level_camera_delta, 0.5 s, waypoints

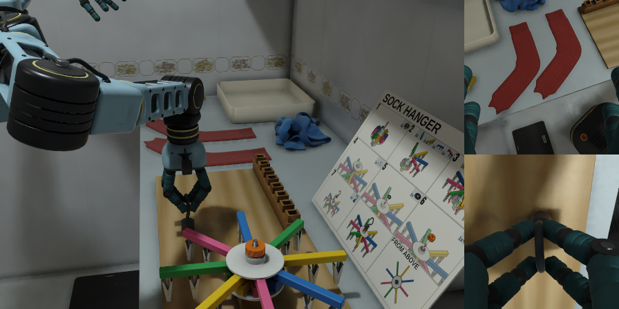R -93 455 785, 0 100 0, -98 0 -18, 2, tips 19 -11 131, 19 7 131, -19 9 131, -19 -9 131. L -329 135 1270, 68 73 -3, -14 9 -99, 112, tips 19 66 131, 19 -66 131, -19 -66 131, -19 66 131. Base. Camera 1339, 0 41 91, 100 0 0

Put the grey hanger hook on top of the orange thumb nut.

R513426480499464494498t500508497i500486493m500488494r500512494 L500500500500500500500 B500500500
